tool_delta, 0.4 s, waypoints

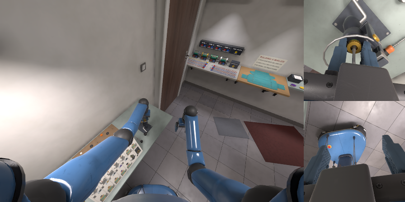R 235 728 392, 0 100 0, 100 0 -2, 94. L -62 804 530, 0 100 0, -100 0 6, 28. Base. Camera 962, 0 72 69, 100 0 0

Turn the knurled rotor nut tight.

R500500500 L499500488500500469500 B500500500
